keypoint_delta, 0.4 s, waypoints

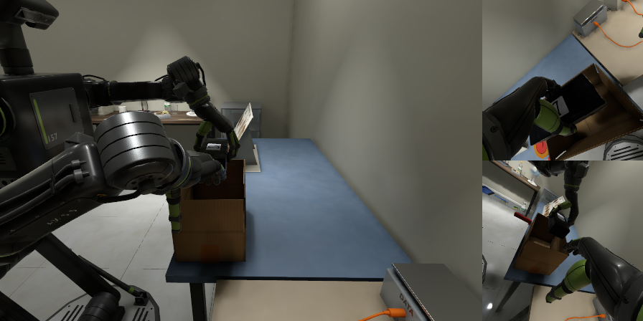R -91 237 403, 1 95 31, 27 -30 91, 96, tips 15 -12 123, 21 105 124, 5 106 125, -13 107 121, -28 104 102. L -74 239 649, -18 98 1, -98 -18 0, 72, tips 15 -2 125, 20 -89 125, 4 -89 125, -12 -88 122, -28 -102 103. Base. Camera 498, 0 37 93, 100 0 0

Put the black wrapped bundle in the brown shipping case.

R500500500t500500500i500500500m500500500r500500500l500500500 L501657500513503500485498500t499463496i500523498m501513499r501508500 B500500500
